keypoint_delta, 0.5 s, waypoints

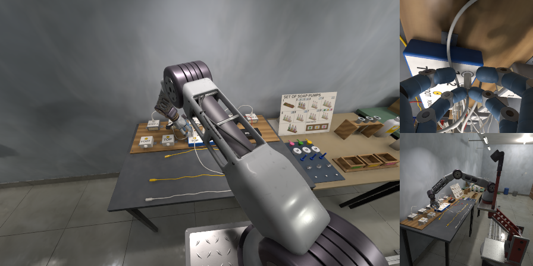R -75 617 643, 46 87 17, -35 1 94, 22, tips 18 -19 131, 18 19 130, -18 10 144, -18 -7 144. Base. Head -6 45. Camera 692, 0 70 71, 100 0 0

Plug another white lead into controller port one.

R499499499503499503503499503t500500500i500500500m500510499r500490498 B500500500 E496499
